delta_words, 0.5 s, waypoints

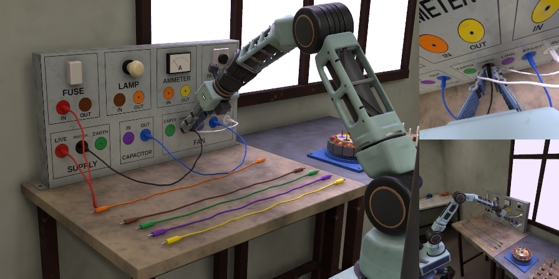R -45 394 1519, -47 70 54, 76 2 64, 18. Base. Camera 504, 1 28 96, 100 -2 0

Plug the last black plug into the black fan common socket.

R right 9 near 11 tipaway 0 B500500500
